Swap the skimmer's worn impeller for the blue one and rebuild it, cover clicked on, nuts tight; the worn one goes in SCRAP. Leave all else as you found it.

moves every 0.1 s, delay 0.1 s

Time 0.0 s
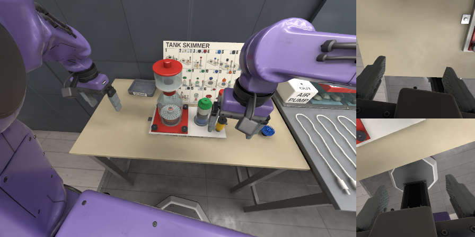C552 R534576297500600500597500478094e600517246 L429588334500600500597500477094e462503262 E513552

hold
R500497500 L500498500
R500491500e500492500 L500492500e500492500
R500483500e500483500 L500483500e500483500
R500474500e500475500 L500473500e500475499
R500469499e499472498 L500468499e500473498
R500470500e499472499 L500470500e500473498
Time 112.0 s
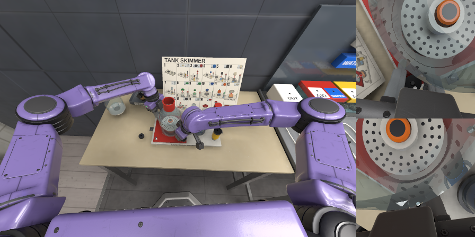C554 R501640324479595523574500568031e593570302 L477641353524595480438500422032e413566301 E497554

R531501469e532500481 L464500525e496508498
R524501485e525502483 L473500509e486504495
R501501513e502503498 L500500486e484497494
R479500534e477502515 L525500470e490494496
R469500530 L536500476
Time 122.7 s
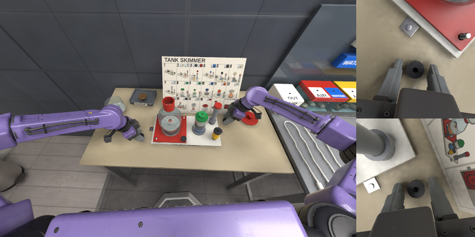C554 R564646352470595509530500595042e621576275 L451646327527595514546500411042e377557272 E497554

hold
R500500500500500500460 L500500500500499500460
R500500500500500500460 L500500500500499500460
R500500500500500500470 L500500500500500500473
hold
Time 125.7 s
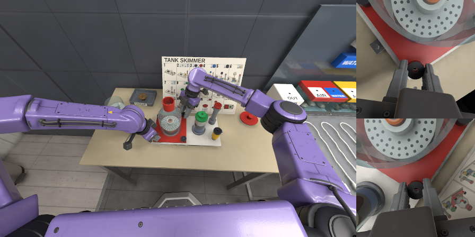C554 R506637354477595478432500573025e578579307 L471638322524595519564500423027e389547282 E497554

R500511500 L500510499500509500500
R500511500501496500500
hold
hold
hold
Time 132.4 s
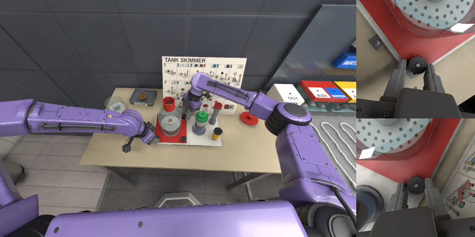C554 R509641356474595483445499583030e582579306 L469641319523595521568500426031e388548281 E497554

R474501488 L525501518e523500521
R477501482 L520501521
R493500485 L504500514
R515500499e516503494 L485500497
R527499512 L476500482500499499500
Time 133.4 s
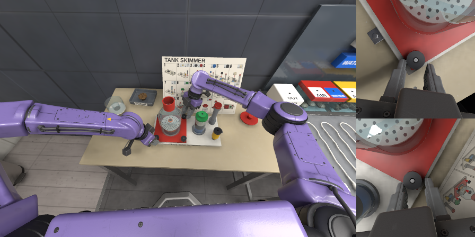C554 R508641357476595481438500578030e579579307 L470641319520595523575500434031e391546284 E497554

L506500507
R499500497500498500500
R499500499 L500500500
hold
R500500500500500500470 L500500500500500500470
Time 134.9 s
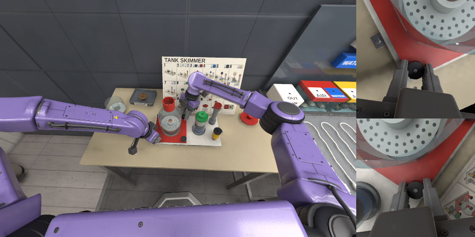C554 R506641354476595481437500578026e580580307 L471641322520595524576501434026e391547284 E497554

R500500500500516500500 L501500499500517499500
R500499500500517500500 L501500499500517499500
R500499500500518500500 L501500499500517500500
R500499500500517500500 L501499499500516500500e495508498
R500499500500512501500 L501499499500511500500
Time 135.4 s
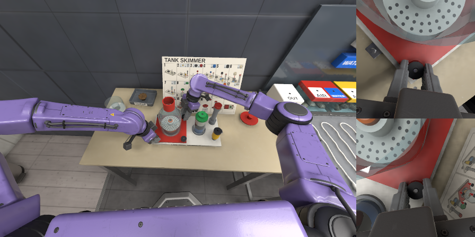C554 R506641354472595487458500591025e584578305 L471641322525595518557500418025e389549283 E497554

hold
hold
hold
hold
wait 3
R501499499500501500520 L501499499500502500519
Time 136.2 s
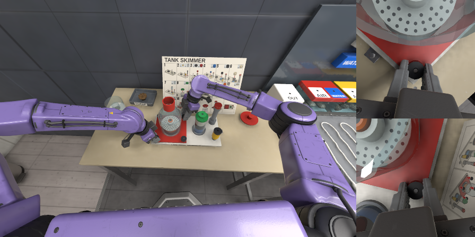C554 R506641354471595489464500593025e585578305 L471641322526595516552500415025e388550283 E497554

hold
hold
R500500500
R500497501 L500498501
R500484501e501496500 L499486501
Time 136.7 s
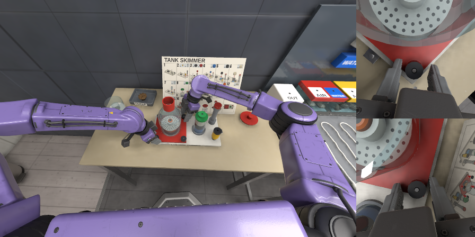C554 R506641354471595489465500594045e585578305 L471641322526595515551500414044e388550283 E497554

R501468500500501500500 L496473503500499500500
R506451500501503500500 L485464511499497502500
R513440499501506499500e513470496 L472464521498494503500e489490483
R524436501501511497500e520467491 L458470533497491505500e490494485
R536440502500516496500e526468486 L449478541495489506500e491498489
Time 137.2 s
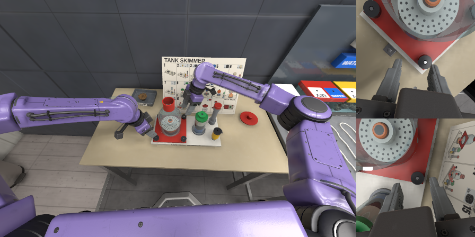C554 R510621354471596493471499596045e589568304 L463628328522596515556500417044e384546277 E497554

R550449503500522495500e532471480 L443485545495488506500e496500495
R561460503500527494500e536475475 L441489547494487507500
R569472502500531493500e538481471 L440493546494487507500
R574483502499533493500e537487469 L440496547494487507500
R577494502498533493500e534492469 L439499547494487506500
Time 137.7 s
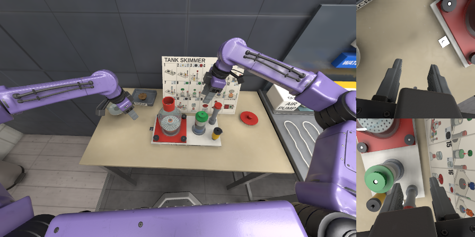C554 R536603355479598504511499599045e605558293 L438623348511599509570499429044e384546277 E497554

R577502502497534493500e530498471 L440501547494487506500
R577510502496534493500e526502473 L441503545494487506500
R576516501496534493500e523506475 L446503542495488506500
R575523501496533493500 L455504535496490505500
R572529500495531494500 L467503527497493504500
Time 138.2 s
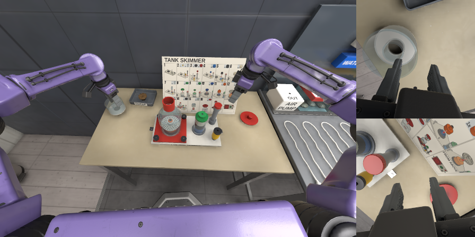C554 R572609356493600506562500578045e617559280 L412623369502600501583499444044e392550287 E497554

R568535500495530495500 L481502515
R563541500495528495500 L492501507
R555547500496524496500 L498501502500499501500
R544550499497519497500e504515497
R529546499498513498500e502516500
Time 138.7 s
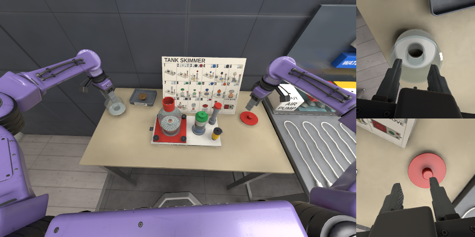C554 R596626356499600501586500552045e621564275 L408624372500600500584500446044e396552290 E497554

R516536500
R506521500500503499500
hold
hold
hold
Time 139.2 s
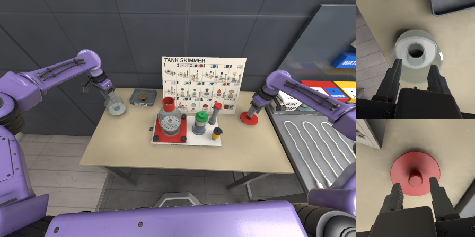C554 R600636356500600500589499546045e621567276 L408624371500600500585500447044e396552290 E497554

hold
hold
hold
R499500500
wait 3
R500510500 L501509500
R500519500499499501500 L501519500
R500525500 L501527500
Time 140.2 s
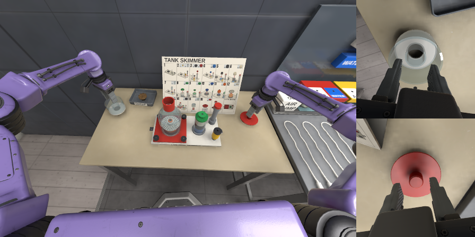C554 R600639356500600500589500546045e621568276 L409627372500600500584500447044e396553291 E497554

R500523501 L500526501
R500515500 L500517501
R500507500 L500508500
hold
hold
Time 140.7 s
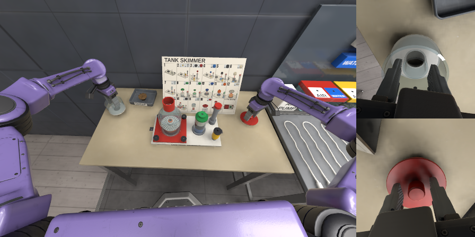C554 R600645356500600500588501547045e620569277 L409634372500600500585500447044e397556292 E497554

hold
L500500500500500500524
hold
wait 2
L500497500
L500485500
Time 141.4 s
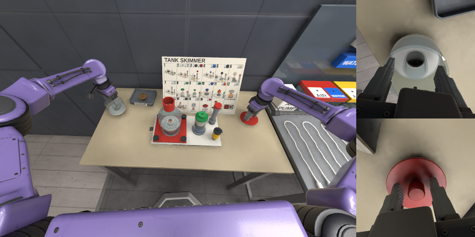C554 R600645356500600500588501547045e620569277 L409634372500600500585500447066e397556291 E497554

L501470499e497489495
L503452498e497481492
L507440496e499476491
L511433495e502472491
L517432493
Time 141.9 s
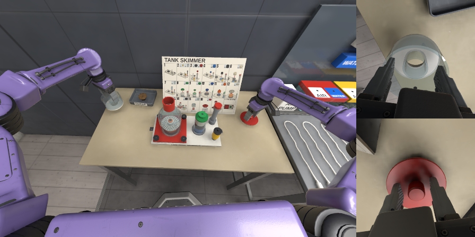C554 R600645356500600500588501547045e620569277 L410617371500600500585500447066e396548288 E497554

L525435490
L531438487500501500500
L539443483
L545449481e512473491
L551456478e513476492
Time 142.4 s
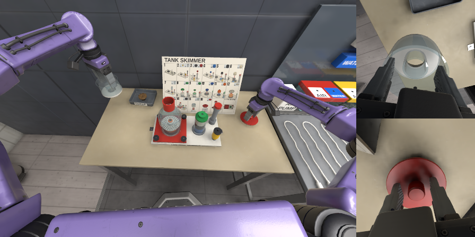C554 R600645356500600500588501547045e620569277 L422589366500600500584500446066e400534284 E497554

L556463477
L559471475
L562477474
L564483473e522481496
L565488473e523484498
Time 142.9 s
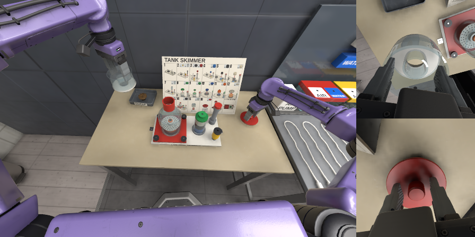C554 R600645356500600500588501547045e620569277 L447575355500600501584501446066e408524281 E497554

L565493472e525486500
L565497472e528487500
L563501473e529489501
L560504474e530491502
L551505479e526494502
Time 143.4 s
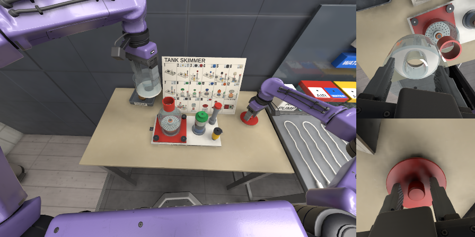C554 R600645356500600500588501547045e620569277 L476573343499600500584501446066e420519281 E497554

L538505484
L522503491
hold
hold
hold
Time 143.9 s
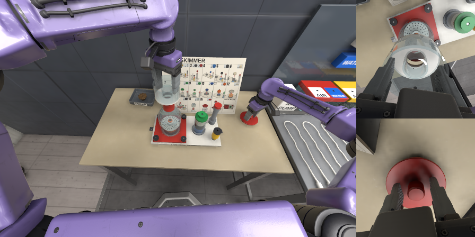C554 R599645356500600500588501547045e620569277 L488575338500600500584500446066e426518281 E497554

hold
L500500500
L500501500499499500500
L500503500
L500505500
L500506500
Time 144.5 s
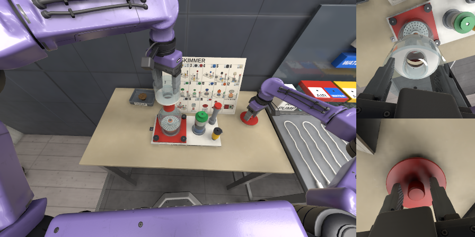C554 R600645356500600500588501547045e620569277 L488576338500600499585500447066e426518282 E497554

L500506500
L500506500
L500506500
L500506500
L500506500
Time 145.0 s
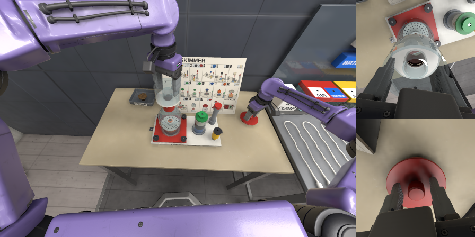C554 R600645356500600500588501547045e620569277 L488579338500600499585500447066e426519282 E497554

L500506500
L500507500
L500507499
L500507499
L500505499
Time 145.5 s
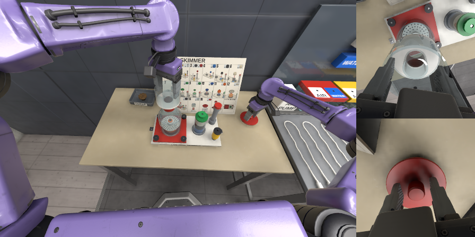C554 R600645356500600500588501547045e620569277 L489582338500600499585500447066e426519283 E497554

hold
hold
hold
R500500500500500500471 L499503500499500499490
L499503500499500499490
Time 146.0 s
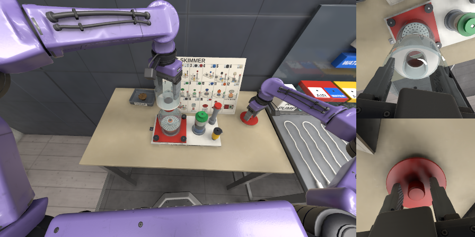C554 R600645356500600500588501547025e620569278 L489582338500600500585500447064e425520283 E497554

L500502500499500500490
L500500500500500500488
hold
hold
R500491500 L499493500
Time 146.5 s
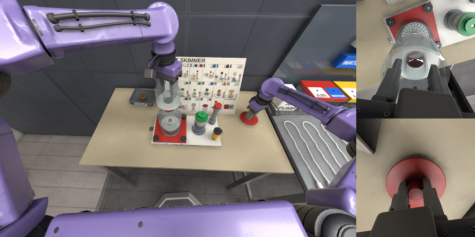C554 R600645356500600500588500547025e620569277 L488583338500600499585499447044e425520283 E497554

R499476500 L499480501
R498457500 L496470498e499494493
R496440499 L490468493e493492490
R492430498 L476474485e478491484
R487426498 L459484476e461491476
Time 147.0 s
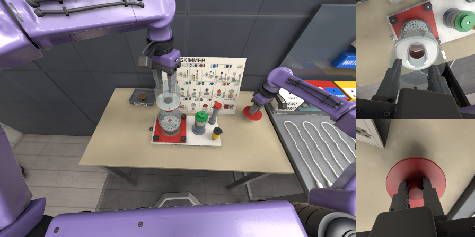C554 R598623356499600500588501547025e620564275 L483572335501600499585499447044e422517280 E497554

R480426497 L445493469e447494469
R474427496 L438501464e441500464
R467430494 L437507463e440507463
R462434493 L439511463e443513462
R455440493 L446512468e451516466
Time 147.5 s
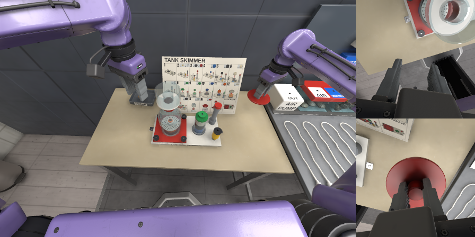C554 R587595354500600500588500547025e618553277 L460572322501600500585499447044e398518265 E497554

R449445492 L457511474e462516472
R442452491 L471508483
R438459490e474472514 L485505491
R435466489e471474515
R432472488e469475515
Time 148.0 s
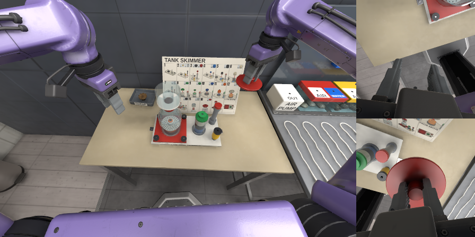C554 R559573350500600500588500547025e607540283 L448575315501600499585499447044e387522256 E497554

R429478488e466476515
R427484487e463478515
R426488487e460481515
R426493487e457483515
R426497488e454486515
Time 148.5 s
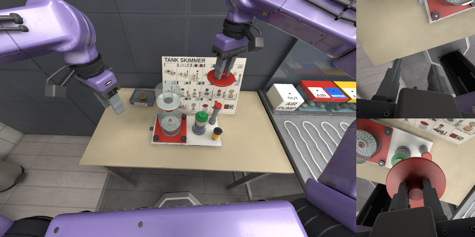C554 R527567344500600499588500547025e590530290 L448575315500600499585499447044e387522257 E497554

R425501488e452489514
R426504488e450493513
R427508488500500501500e448496512
R435509489e452499509
R447509491e460501507
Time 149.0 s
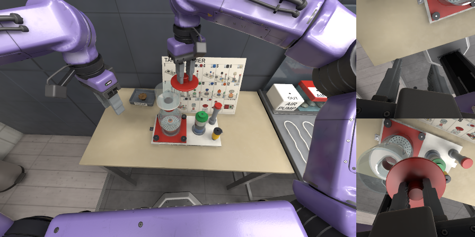C554 R498569339500600499589500546025e568527295 L448576315500600499585499447044e387522257 E497554

R464507494
R482504497
hold
hold
hold
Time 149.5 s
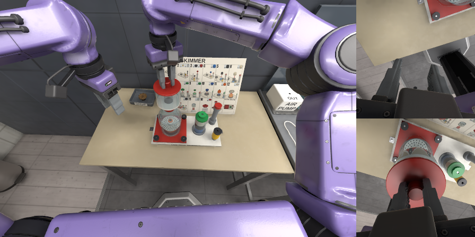C554 R489571338499600499589501546025e561527296 L448576315500600499585499447044e387522257 E497554

hold
R500505501
R500510501
R500513501
R500512500
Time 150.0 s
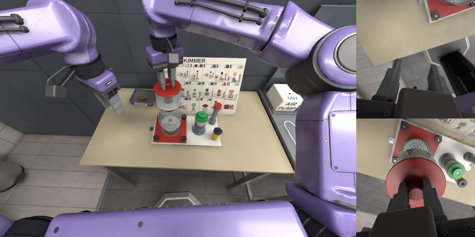C554 R489574338499600499589501546025e561528297 L448576315500600499585499447044e387522257 E497554

R500508500
hold
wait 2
R500500501
hold
hold
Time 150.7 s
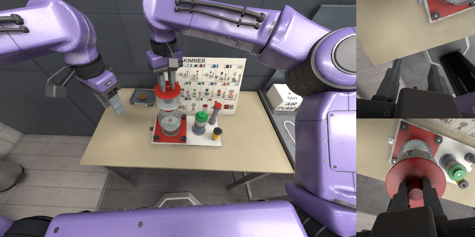C554 R489575338500600500589501547025e561529297 L448576315500600499585499447044e387522257 E497554

R500500500
hold
R500500499500500500535
hold
R500500500
hold
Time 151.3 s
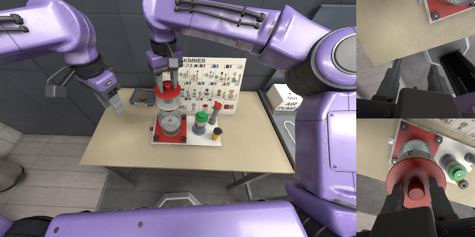C554 R489575338500600499589501547060e561529297 L448576315500600499585499447044e387522257 E497554

R500497500
R500489500
R503481498
R510480493
R521485485
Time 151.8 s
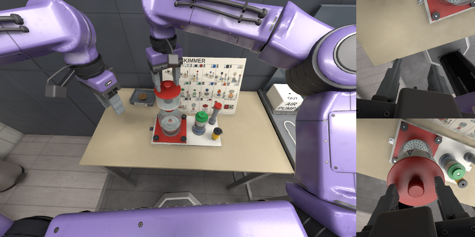C554 R489571338500600499589501547060e562526295 L448576315500600499585499447044e387522257 E497554

R535492476e541492488
R548495468e555494484
R557498462e563497478
R560499459e564500473
R559501459500500499500e561504470
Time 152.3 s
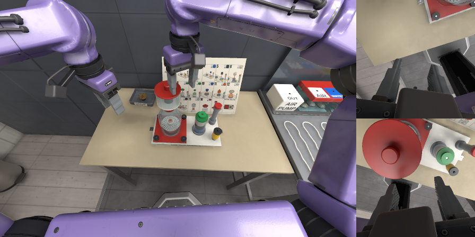C554 R507568326499600500589501546060e585524287 L448576315501600499585499447044e387522257 E497554

R554501463e554507470
R544502470e543509473
R532501478e530508480
R518501487
hold
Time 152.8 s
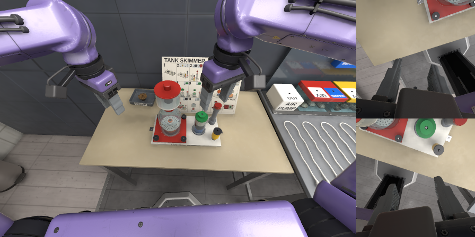C554 R527568312499600501589500547060e602527277 L448576315500600499585499447044e387522257 E497554

hold
hold
hold
hold
hold
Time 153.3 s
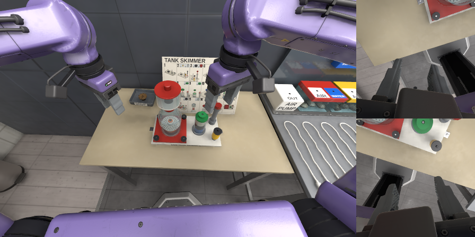C554 R528569311500600500589500546060e603527277 L448576315500600499585499447044e387522257 E497554

hold
hold
hold
hold
hold
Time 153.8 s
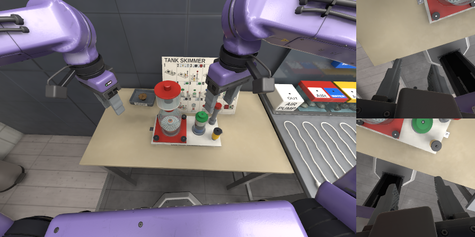C554 R528569311500600500589500546060e603527277 L448576315500600499585499447044e387522257 E497554

hold
hold
hold
hold
hold
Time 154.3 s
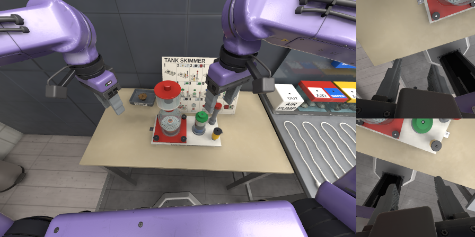C554 R528569311500600500589500546060e603527277 L448576315500600499585499447044e387522257 E497554

done
